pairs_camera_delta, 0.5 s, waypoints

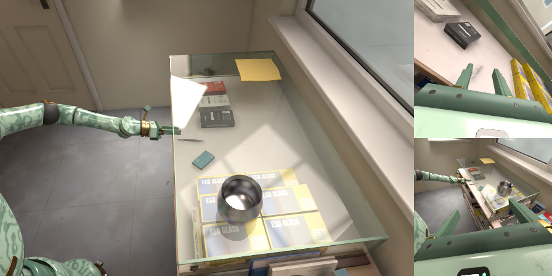R -241 238 317, 34 -34 88, 93 -1 -37, 110. L -131 -32 1100, 94 5 32, 30 29 -91, 44. Camera 1606, 1 -69 -73

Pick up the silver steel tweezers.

R: position x=+0 y=+0 z=+0 | L: position x=-5 y=+1 z=+6 rotation rx=+22.1 ry=+5.7 rz=+27.4 grip=-3
